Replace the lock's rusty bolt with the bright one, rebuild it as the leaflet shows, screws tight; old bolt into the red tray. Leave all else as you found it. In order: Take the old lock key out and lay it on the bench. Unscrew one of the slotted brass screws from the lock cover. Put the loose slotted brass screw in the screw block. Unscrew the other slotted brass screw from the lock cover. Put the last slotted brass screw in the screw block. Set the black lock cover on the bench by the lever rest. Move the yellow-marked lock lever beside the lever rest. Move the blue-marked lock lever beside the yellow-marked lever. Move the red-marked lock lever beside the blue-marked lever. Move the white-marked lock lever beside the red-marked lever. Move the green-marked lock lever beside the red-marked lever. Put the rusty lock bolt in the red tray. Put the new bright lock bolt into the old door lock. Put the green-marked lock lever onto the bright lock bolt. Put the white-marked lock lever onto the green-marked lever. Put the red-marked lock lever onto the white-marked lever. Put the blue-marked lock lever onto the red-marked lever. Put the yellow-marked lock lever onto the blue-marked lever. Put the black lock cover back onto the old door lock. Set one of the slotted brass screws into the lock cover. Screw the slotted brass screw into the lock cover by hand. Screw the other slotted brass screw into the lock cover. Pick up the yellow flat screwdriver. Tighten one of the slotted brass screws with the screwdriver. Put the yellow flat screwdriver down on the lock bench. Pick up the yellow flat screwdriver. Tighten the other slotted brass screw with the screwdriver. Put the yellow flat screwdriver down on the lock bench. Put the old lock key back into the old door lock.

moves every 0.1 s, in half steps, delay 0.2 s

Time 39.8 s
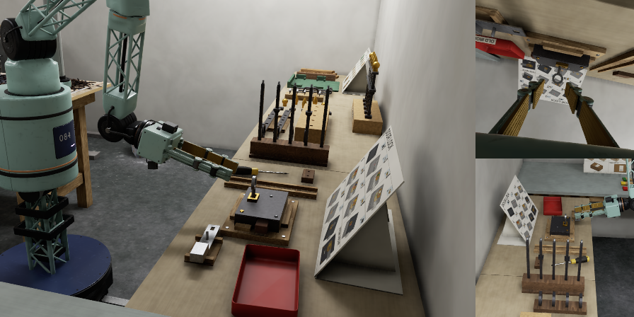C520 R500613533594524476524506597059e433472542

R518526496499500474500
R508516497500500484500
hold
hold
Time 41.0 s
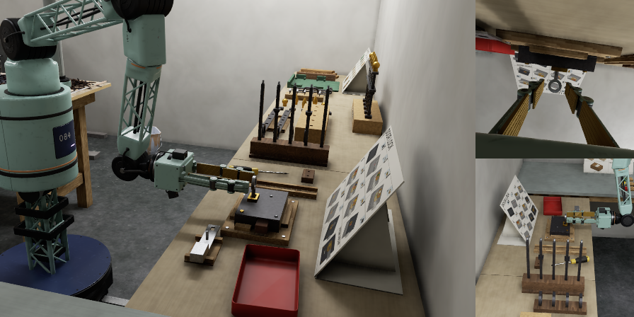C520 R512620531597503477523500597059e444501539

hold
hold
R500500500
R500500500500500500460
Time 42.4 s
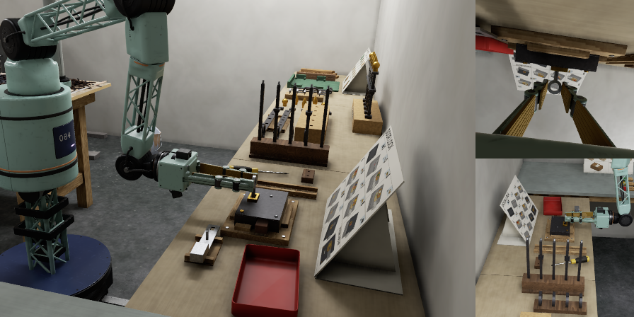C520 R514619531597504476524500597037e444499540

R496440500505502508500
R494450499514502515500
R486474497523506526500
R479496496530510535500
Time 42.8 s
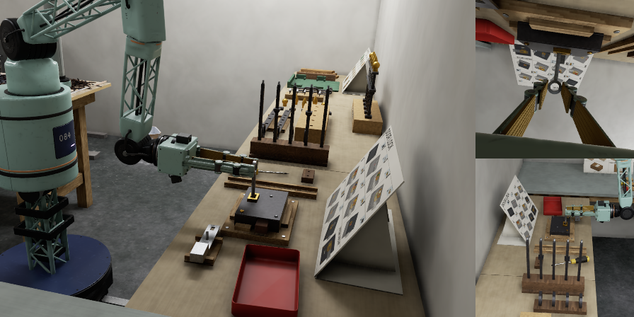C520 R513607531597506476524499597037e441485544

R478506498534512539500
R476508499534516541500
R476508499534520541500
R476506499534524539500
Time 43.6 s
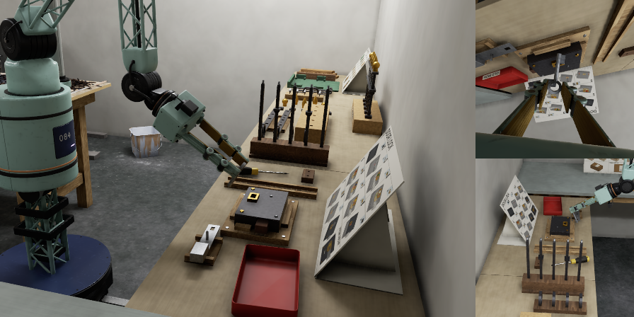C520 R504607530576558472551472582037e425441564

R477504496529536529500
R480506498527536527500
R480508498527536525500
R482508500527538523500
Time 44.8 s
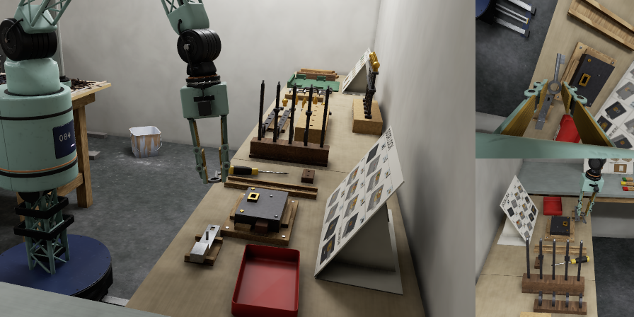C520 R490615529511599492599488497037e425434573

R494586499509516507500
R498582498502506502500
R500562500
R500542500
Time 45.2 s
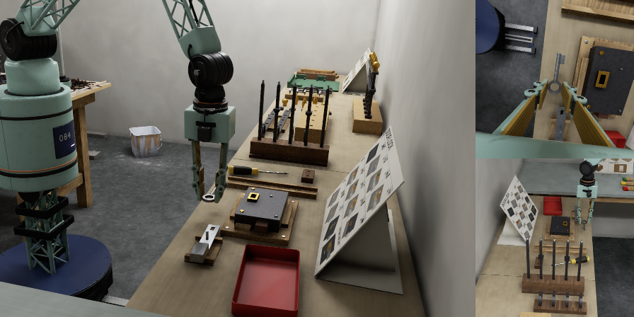C520 R488630529500600504597501477037e433449564

R500522502
R500512500
R500504500
hold
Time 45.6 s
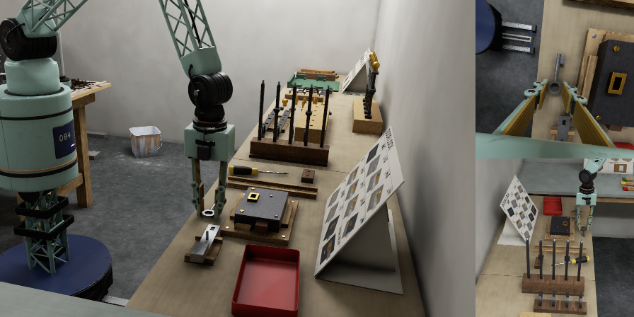C520 R488641529501600503597500476037e436456562

hold
R500500500500500500511
hold
hold
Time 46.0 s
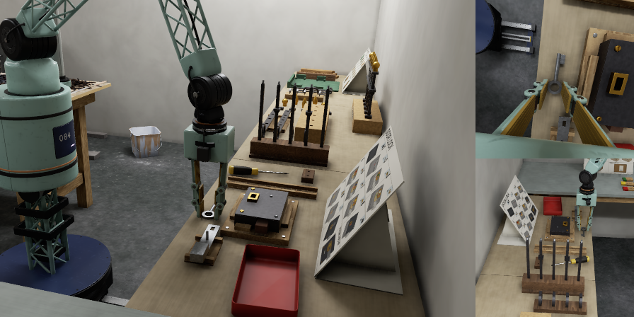C520 R488641528501600503597500476037e437456561

hold
R500494500
R500480500
R502454502
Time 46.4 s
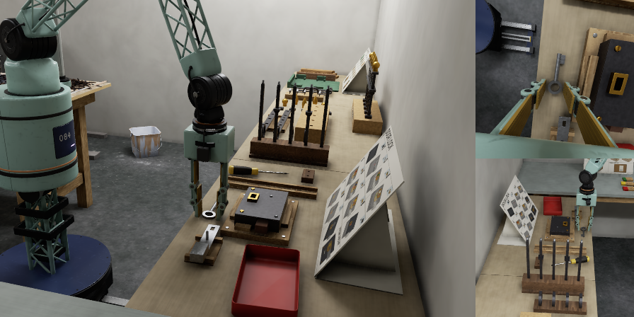C520 R488641529501600503597500476049e437456561

R509428505500498500500
R526422515500492500500
R550436531500484502500
R573460543498478502500
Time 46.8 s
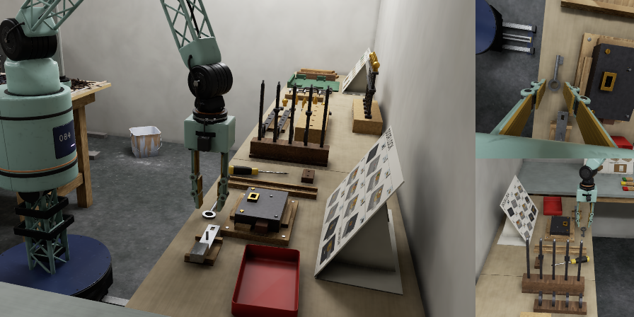C520 R489632529501600503597499477049e433450564

R584484552498474502500
R586498553498472500500
R586504551498472498500
R571504545498476498500
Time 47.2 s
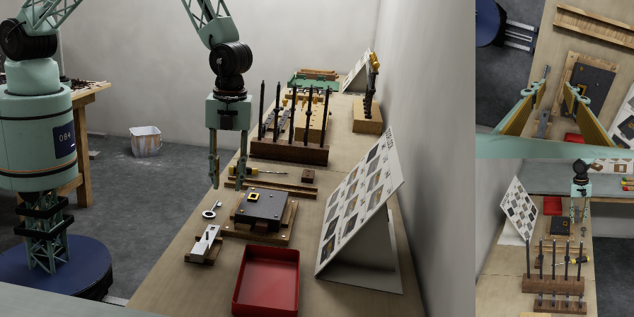C520 R502622537500600502600500492049e437447574

R552508533498484498500
R530514519500490498500
R515514508
R506514501
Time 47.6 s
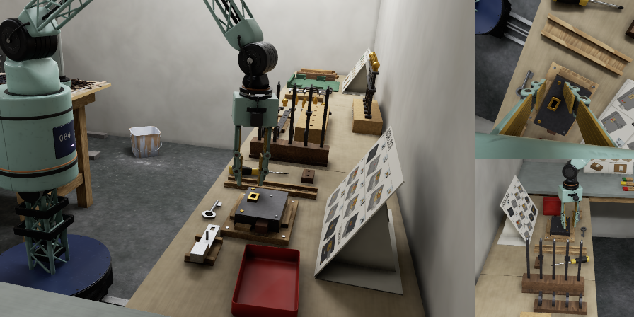C520 R517623547499600500600501509049e446452582

R502510500
hold
hold
hold
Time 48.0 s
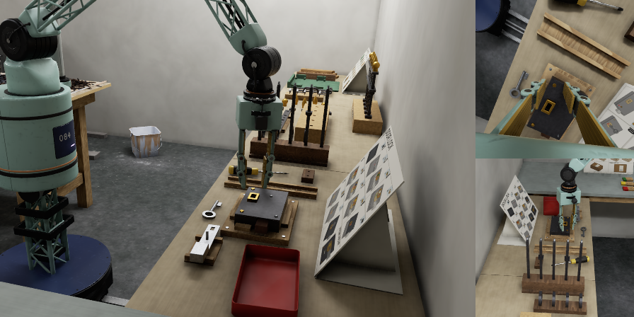C520 R520626548499600500599501511049e448454582

R498508500500500498468
R498516500
R498518498
R500512498
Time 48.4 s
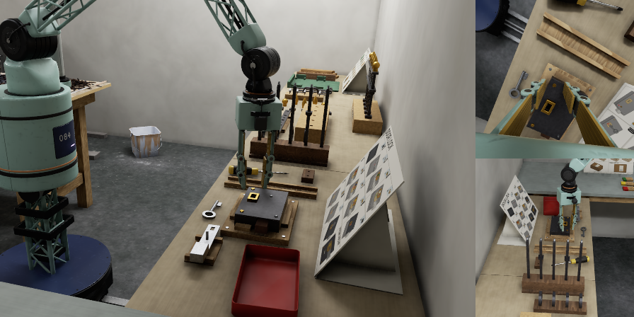C520 R519626548500600500599500511048e447454582

R500508500
hold
hold
R500506500500500500492
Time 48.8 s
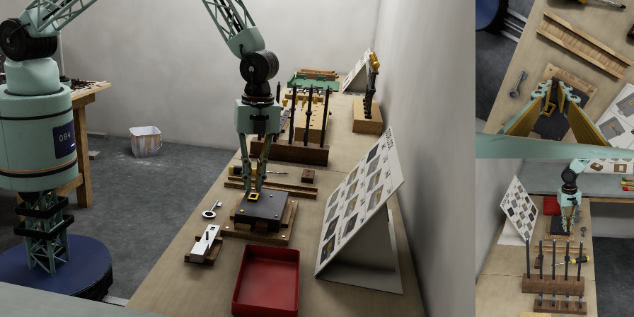C520 R519628548500600500599500511017e448455582

R500506500500500500492
R500506500500500500492
R500506502500500500493
R500506502500500500495
R498506500500500500495
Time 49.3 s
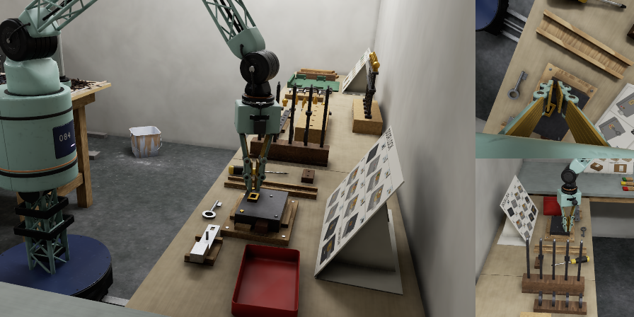C520 R519628548500600500599500511010e448456582

R498504500500486500495
R500504500500460500500
R500502500500440500500
R500502500500434500500
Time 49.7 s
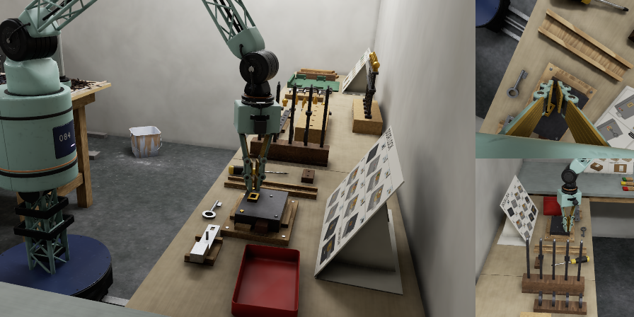C520 R519628548501600500598499519009e448455582

R498502500500434500500
R498502500498436500500
R498502500498434502500
R500502500500434502500
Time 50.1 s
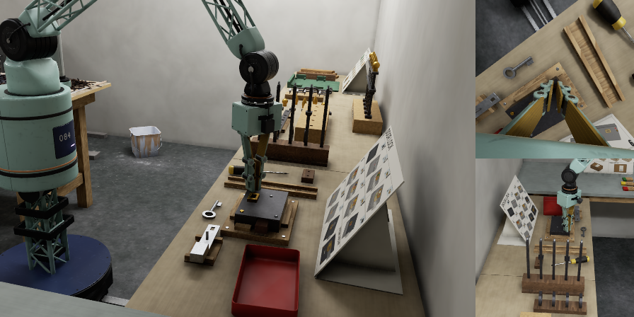C520 R519628548501600500578499562009e448455581

R500502500502436502500
R498502500500436500500
R498502500498448498500
hold
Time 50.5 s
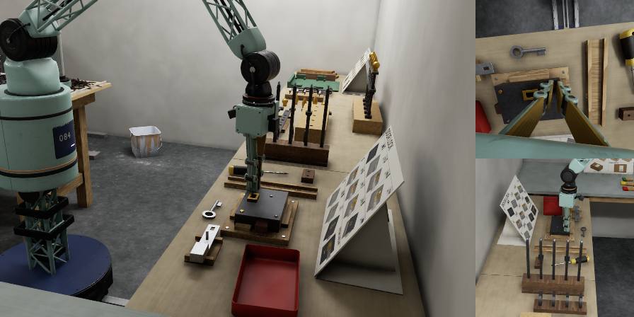C520 R519628548500600501540499592009e448456581

R498504500500494502500
hold
hold
R500500500
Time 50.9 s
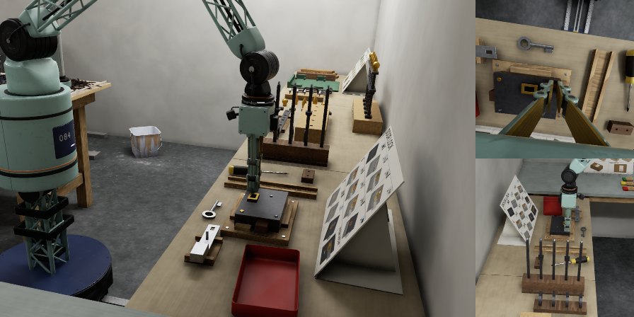C520 R519628548500600500524500597009e448455582

hold
hold
hold
hold
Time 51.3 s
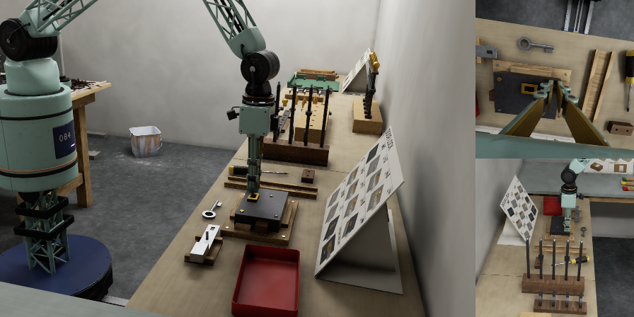C520 R519628548500600500524500597009e448456582

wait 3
R500500500500500500510
R500500500500500500503
R502500500
R512500497
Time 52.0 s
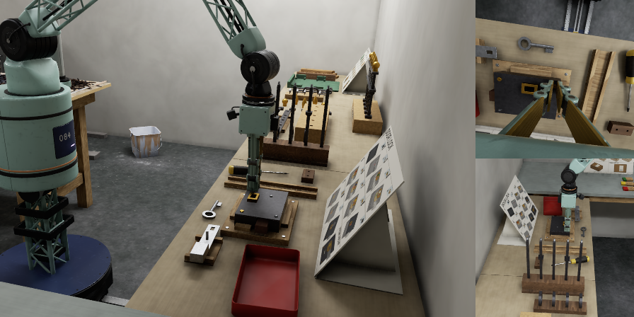C520 R519628548500600500524500597009e448456582

R519502494500498500500
R513500489
R497500488
R473500495
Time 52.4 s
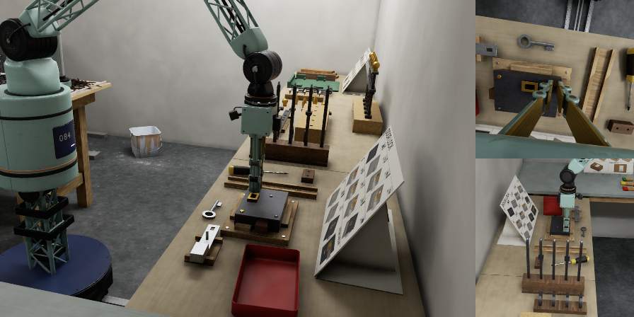C520 R521628547500600500523500597012e449457582

R458502504
R470502517
R494502521
R525502511
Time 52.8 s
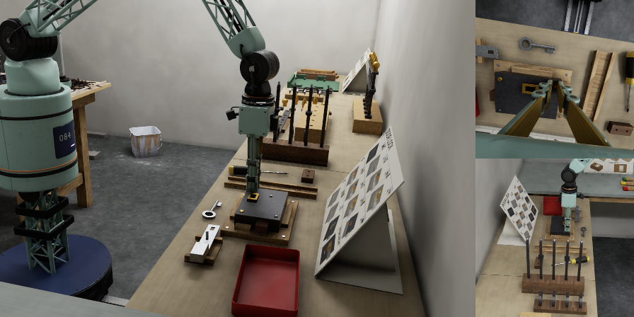C520 R518628547501600500523499597014e447455581

R540502498
R530504483
R504502479
R473502489
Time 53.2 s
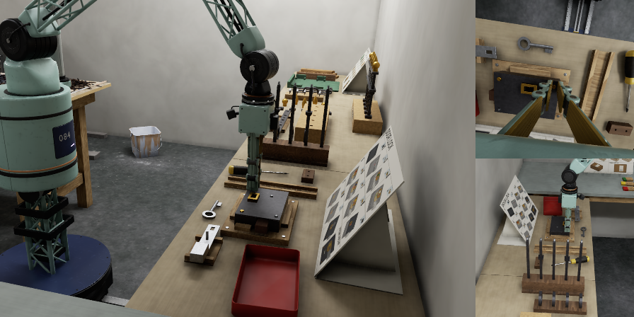C520 R520628548500600499523501597014e449456582

R458502502
R469502515
R496502521
R525502511
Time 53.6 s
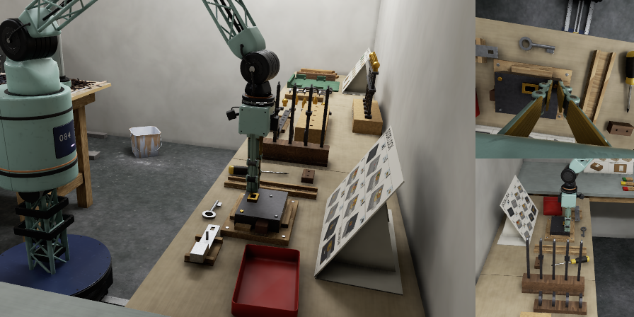C520 R518628547500600500523500597014e447455581

R542500498
R528502483
R504504479
R473502489
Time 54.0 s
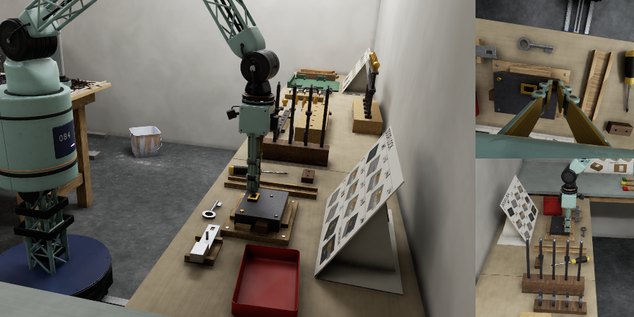C520 R520628548500600500523501597014e449456582

R458502502
R469504515
R496502521
R527502511
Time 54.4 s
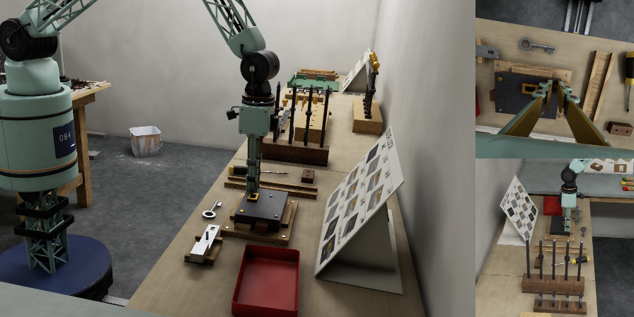C520 R518628547500600500523500597014e447455581

R542502498
R528504483
R502502480
R473502489
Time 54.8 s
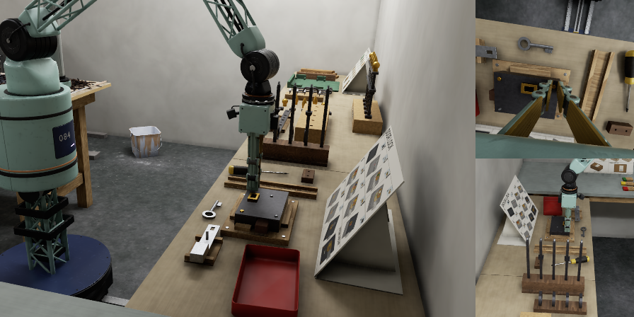C520 R521628548500600499523501597014e449456582

R458502502
R469502515
R498500520
R527500511
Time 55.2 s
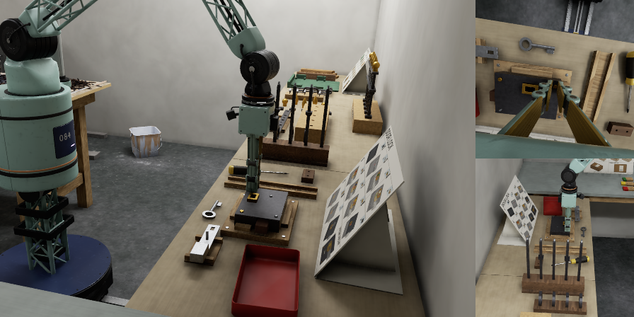C520 R518628547500600500523500597014e447455581

R542500498
R528500483
R504500479
R473498489
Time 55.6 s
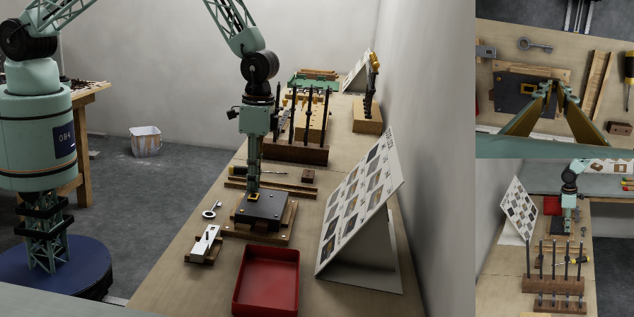C520 R520628548500600500523500597014e449456582

R458500502
R469498515
R496498521
R527500511
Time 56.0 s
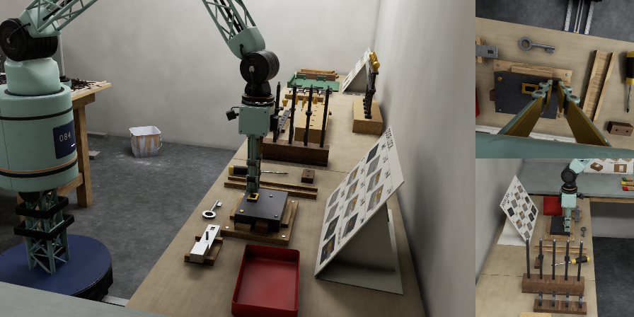C520 R518628547501600500523500597014e447455581

R542500498
R531502491
R511504491
R501500494
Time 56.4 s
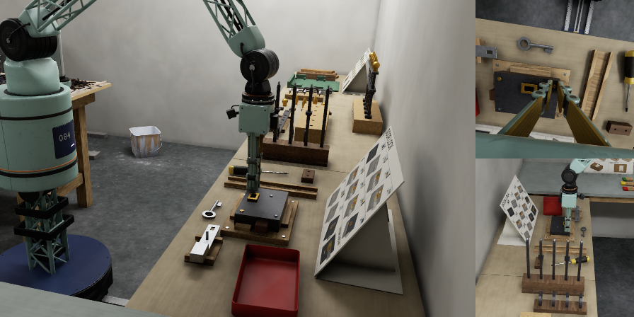C520 R520627548500600500523500597014e448456582

hold
hold
hold
hold
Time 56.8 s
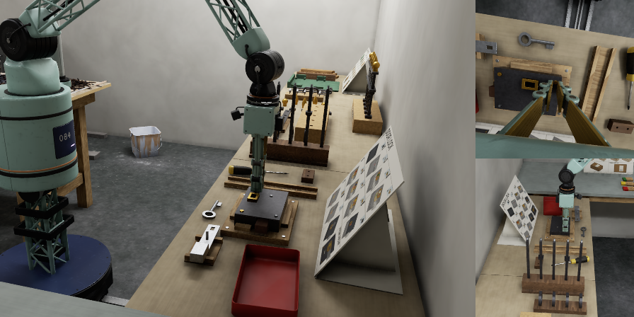C520 R522628547500600500523500597012e449457582

R497500492500500500503
R492498485
R473500491
R458500502
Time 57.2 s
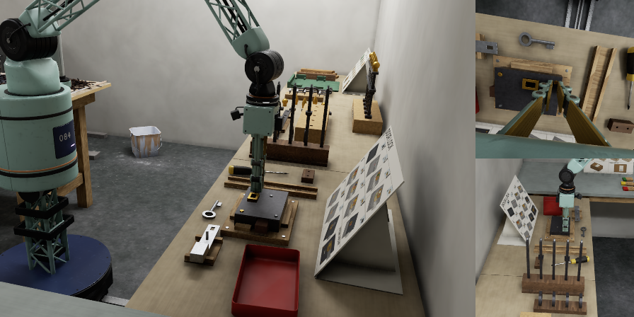C520 R522628547500600500523500597016e449457582

R470498517
R495498525
R526500517
R542500498
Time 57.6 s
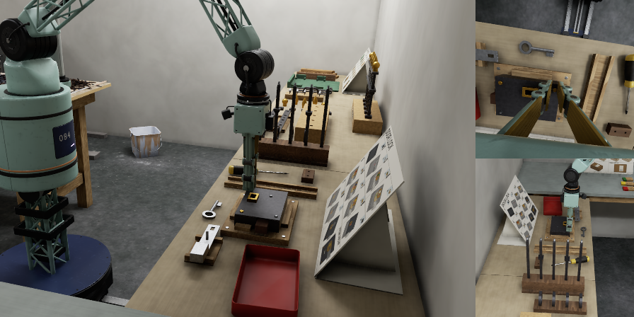C520 R516628548501600500523500597015e446454581

R530502481
R505502473
R474502483
R458500500
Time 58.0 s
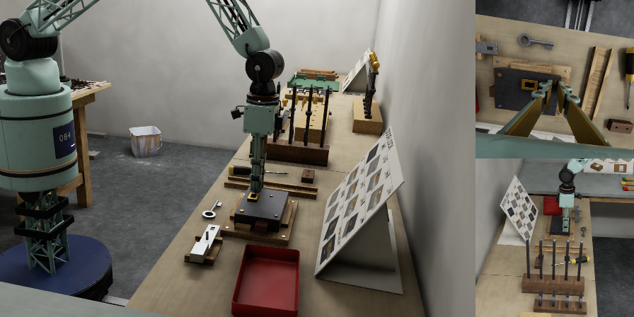C520 R522628547499600500523500597015e449457582

R470498517
R495498527
R526500517
R542500498
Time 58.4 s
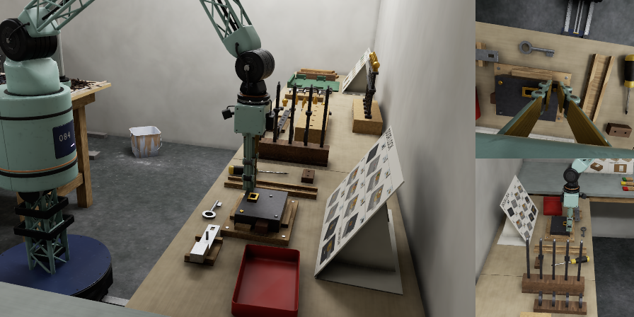C520 R516627548501600500523500597015e447454581

R530504481
R505502473
R474500483
R458500500
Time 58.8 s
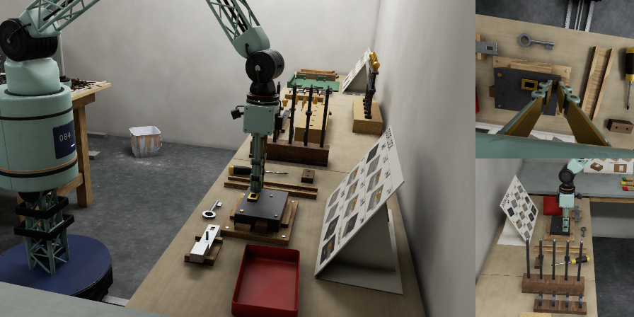C520 R522628547499600500523500597015e449457582

R470498517
R495498527
R526500517
R542500500
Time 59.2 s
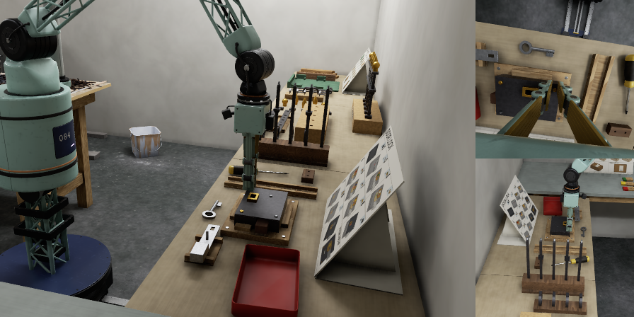C520 R516627548501600500523500597015e446454581

R530504481
R505502473
R474502483
R458500500
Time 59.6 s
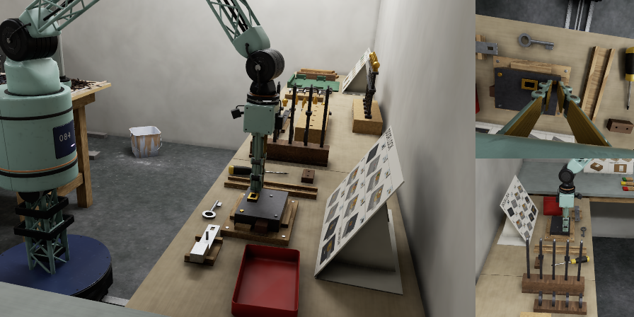C520 R522627547499600500523501597015e449457582

R468500517
R495500527
R526500517
R542500498
